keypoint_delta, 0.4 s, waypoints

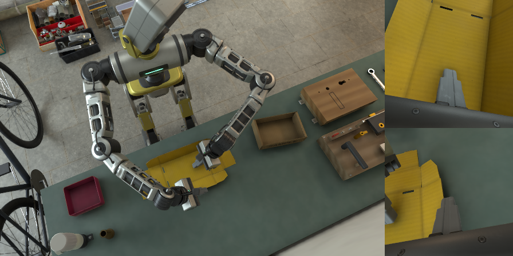R 8 1045 171, 66 71 24, 36 -2 -93, 0. L -24 1063 283, -54 81 -22, -37 0 93, 0. Base. Camera 1081, -3 92 39, 100 4 0

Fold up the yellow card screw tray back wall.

R499488504499496509503497501 L499510499503501501503501501 B500500500
